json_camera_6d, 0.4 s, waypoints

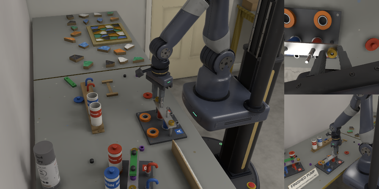R 65 14 1242, -2 82 58, -61 -47 64, 29. Base. Camera 808, 2 -82 -57
{"arm": {"position": [0.065, 0.014, 1.242], "rotation": [-0.795, 0.337, -0.505, -0.607, -0.467, 0.643], "gripper": 0.029}, "base": [0.000, 0.000, 0.000]}

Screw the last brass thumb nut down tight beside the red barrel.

{"arm": {"position": [0.066, 0.014, 1.242], "rotation": [-0.041, 0.574, -0.818, -0.999, -0.041, 0.021], "gripper": 0.029}, "base": [0.000, 0.000, 0.000]}
